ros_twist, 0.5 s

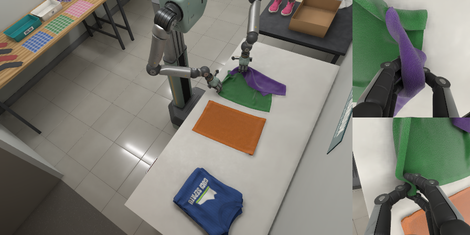R 361 -106 841, 37 25 -89, 92 0 39, 0, tips 0 -9 143, 23 -6 144, 0 9 149, -23 -7 141. L 441 132 869, -1 0 -100, -30 95 0, 4, tips 0 16 145, 23 -3 147, 0 -6 147, -23 5 144. Base. Camera 885 -1110 2266, -40 37 -84, 82 56 -14

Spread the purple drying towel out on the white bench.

right_twist: {linear: {x: 0.000, y: 0.000, z: 0.000}, angular: {x: 0.00, y: 0.00, z: 0.00}}
right_gripper: {position: 0.000}
right_thumb: {thumb_x: 0.000, thumb_y: 0.000, thumb_z: 0.000}
right_index: {index_x: 0.000, index_y: 0.000, index_z: 0.000}
right_middle: {middle_x: 0.000, middle_y: 0.000, middle_z: 0.000}
right_ring: {ring_x: 0.000, ring_y: 0.000, ring_z: 0.000}
left_twist: {linear: {x: -0.025, y: 0.024, z: 0.072}, angular: {x: 0.02, y: 0.00, z: 0.53}}
left_gripper: {position: 0.000}
left_thumb: {thumb_x: 0.000, thumb_y: 0.000, thumb_z: 0.000}
left_index: {index_x: 0.000, index_y: 0.000, index_z: 0.000}
left_middle: {middle_x: 0.000, middle_y: 0.002, middle_z: -0.001}
left_ring: {ring_x: 0.000, ring_y: 0.000, ring_z: 0.000}
cmd_vel: {linear: {x: 0.000, y: 0.000}, angular: {z: 0.000}}
